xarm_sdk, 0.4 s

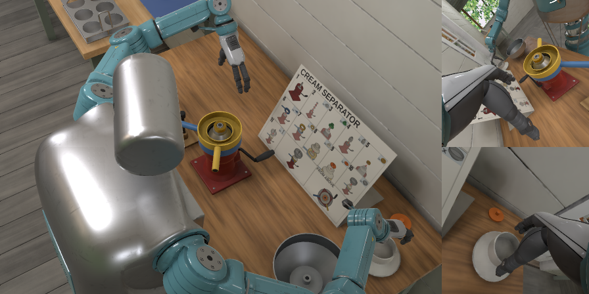R 624 -267 75, 2 0 -100, 96 -28 2, 94, tips 15 -8 124, 21 101 126, 4 101 125. L 499 339 264, 0 0 -100, 2 100 0, 96, tips 17 22 119, 22 -107 124, 4 -110 125. Base. Camera -69 -581 1333, 30 53 -80, 86 -51 -1
right.set_servo_cartesian([623.9, -267.3, 75.4, 178.9, -0.1, 73.9])
right.set_gripper_position(831)
right.move_thumb(15.0, -7.7, 124.4)
right.move_index(21.2, 100.9, 125.5)
right.move_middle(4.1, 101.5, 125.3)
left.set_servo_cartesian([499.3, 339.3, 264.0, -179.9, 0.2, 179.0])
left.set_gripper_position(850)
left.move_thumb(16.8, 22.4, 119.0)
left.move_index(22.0, -107.2, 123.7)
left.move_middle(4.1, -109.8, 125.3)
base.move(0.0, 0.0, 0.0)

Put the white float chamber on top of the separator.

right.set_servo_cartesian([623.9, -267.5, 52.4, 178.9, 0.2, 74.1])
right.set_gripper_position(832)
right.move_thumb(15.2, -7.9, 124.3)
right.move_index(21.1, 100.9, 125.0)
right.move_middle(4.1, 101.6, 125.3)
left.set_servo_cartesian([499.7, 339.1, 263.8, -179.9, 0.2, 179.0])
left.move_thumb(16.9, 21.8, 119.5)
left.move_index(22.1, -109.7, 123.1)
